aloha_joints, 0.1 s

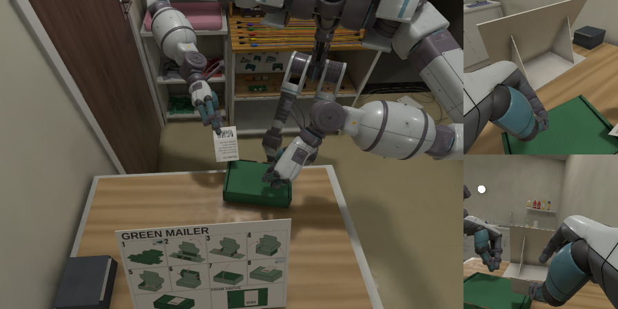R joints 84 87 -80 137 -37 -15 137, 574 -195 201, 38 63 -67, 78 17 60, 25, tips 22 25 153, 22 88 154, 9 54 93. L joints 97 46 -80 128 37 -72 100, 648 2 133, 4 -42 -91, -99 -11 1, 0, tips 22 -47 152, 26 -60 153, 9 -56 78. Torso joints 427. Base. Camera 1091 73 818, -56 -24 -79, -40 91 1
[1.688, 0.797, -1.402, 2.226, 0.653, -1.248, 1.742, 0.00, 0.022, -0.047, 0.152, 0.026, -0.060, 0.153, 0.009, -0.056, 0.078, 1.461, 1.520, -1.402, 2.397, -0.651, -0.265, 2.384, 0.21, 0.022, 0.025, 0.153, 0.022, 0.088, 0.154, 0.009, 0.054, 0.093, 0.427, 0.000, 0.000, 0.000]

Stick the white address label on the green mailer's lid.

[1.688, 0.797, -1.402, 2.225, 0.654, -1.248, 1.741, 0.00, 0.022, -0.050, 0.150, 0.027, -0.058, 0.152, 0.009, -0.057, 0.075, 1.461, 1.519, -1.401, 2.397, -0.655, -0.265, 2.387, 0.21, 0.021, 0.025, 0.153, 0.022, 0.088, 0.154, 0.009, 0.054, 0.093, 0.427, 0.000, 0.000, 0.000]
